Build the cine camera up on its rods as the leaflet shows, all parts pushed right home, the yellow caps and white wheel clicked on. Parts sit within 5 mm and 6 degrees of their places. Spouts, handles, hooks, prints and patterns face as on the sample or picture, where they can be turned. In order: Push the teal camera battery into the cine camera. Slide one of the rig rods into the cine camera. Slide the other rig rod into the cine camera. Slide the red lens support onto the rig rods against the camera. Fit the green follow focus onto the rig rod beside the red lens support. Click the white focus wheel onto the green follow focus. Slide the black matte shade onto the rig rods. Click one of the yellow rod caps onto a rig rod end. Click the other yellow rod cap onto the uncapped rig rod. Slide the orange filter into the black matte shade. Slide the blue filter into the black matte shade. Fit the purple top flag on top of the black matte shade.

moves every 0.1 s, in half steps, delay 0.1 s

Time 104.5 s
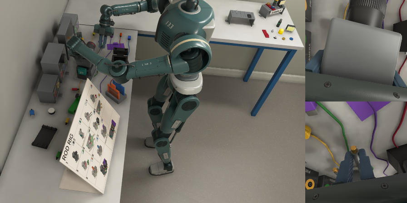C550 R456796588490589455597500478013e529751646 L438783545510590542597500477082e489727474

R495500482
R495500484
R496500486
R496500486
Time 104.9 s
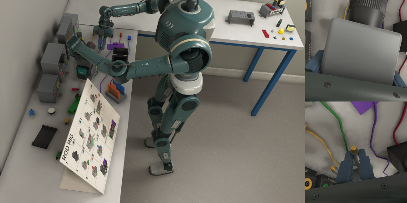C550 R456796585490589456598500478013e527752644 L438783545510590542597500477082e489727474

hold
hold
hold
R497502488
R494502480
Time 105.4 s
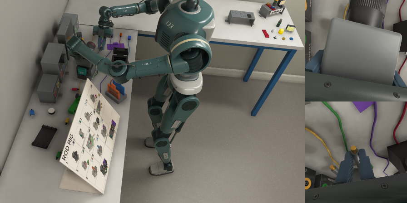C550 R455796585490589456598500478013e526752644 L438783545510590542597500477082e489727474

R491502472
R490500466
R489500462
R490500459
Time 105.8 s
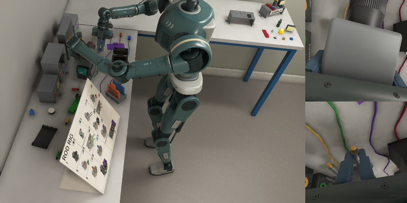C550 R454796581490589456598500478013e524754642 L438783545510590542597500477082e489727474

R490502463
R490502466e489516476
R492502469
R491500472
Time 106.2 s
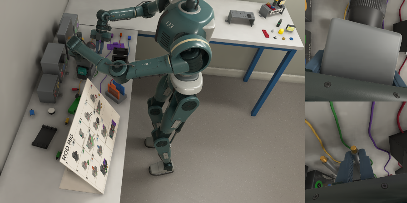C550 R453796574491589456598500478013e521757637 L438783545510590542597500477082e489727474

R493500478
R494500480
hold
hold
